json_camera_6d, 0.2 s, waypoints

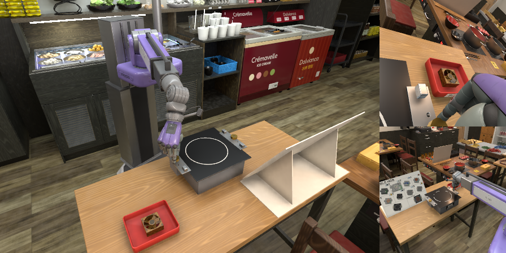R -53 115 846, 2 84 55, -25 53 -81, 4, tips 15 29 121, 16 66 123, 7 32 70, -8 29 65, -17 31 56. Base. Camera 668, 0 -84 -54
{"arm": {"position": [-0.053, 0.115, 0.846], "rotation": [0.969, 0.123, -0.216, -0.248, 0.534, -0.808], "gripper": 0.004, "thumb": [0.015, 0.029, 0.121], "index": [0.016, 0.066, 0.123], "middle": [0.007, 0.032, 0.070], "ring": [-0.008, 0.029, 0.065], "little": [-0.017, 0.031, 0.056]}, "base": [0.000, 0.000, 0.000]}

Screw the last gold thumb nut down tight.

{"arm": {"position": [-0.052, 0.114, 0.845], "rotation": [0.724, 0.374, -0.580, -0.690, 0.393, -0.608], "gripper": 0.000, "thumb": [0.018, 0.041, 0.118], "index": [0.017, 0.052, 0.120], "middle": [0.007, 0.032, 0.070], "ring": [-0.009, 0.029, 0.063], "little": [-0.016, 0.031, 0.058]}, "base": [0.000, 0.000, 0.000]}
